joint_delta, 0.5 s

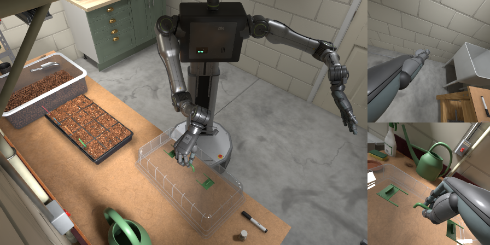R joints 42 -8 86 -34 -95 51, 772 -155 1028, 15 3 -99, 70 -70 9, 4, tips 18 39 148, 25 61 149, 5 61 148, -15 59 145, -33 60 130. L joints 8 72 109 57 -65 108, 629 562 1139, 51 -55 -67, -44 -83 35, 33, tips 67 -124 89, 31 -166 121, 5 -182 121, -21 -172 116, -48 -146 102. Torso joints 851. Camera 1492 -207 2075, -69 3 -73, 3 100 1

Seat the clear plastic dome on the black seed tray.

R524494454498516524502t500499500i500501500m500501500r500501500l500500500 L499501501500501500501t500500500i501497496m500500499r500500500
